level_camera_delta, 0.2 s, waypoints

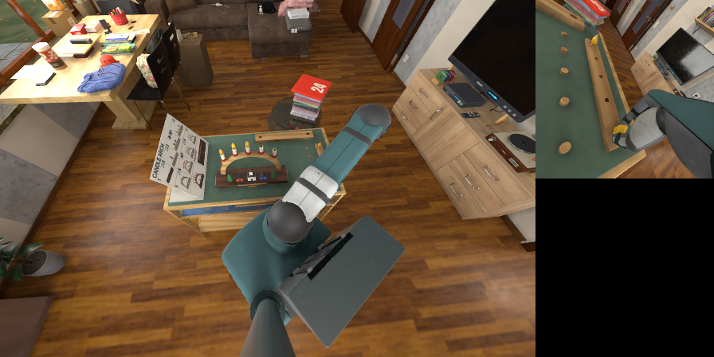R 371 911 499, 0 100 0, 68 0 73, 4, tips 15 32 125, 16 59 126, 6 44 73. Base. Camera 1709, 0 87 50, 100 0 0

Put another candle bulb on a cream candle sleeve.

R500490500500499499496t502516494i503485494m500500497 B500500500
